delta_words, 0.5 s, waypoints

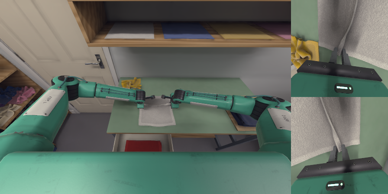R 213 677 453, 0 93 35, 0 -35 93, 15. L -36 679 453, 0 93 36, 0 36 -93, 15. Base. Head 0 52. Camera 1527, 0 79 61, 100 0 0

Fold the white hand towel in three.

R left 2 down 3 near 39 tipnear 17 open 7 L left 2 down 3 near 39 tipnear 17 open 7 B500500500
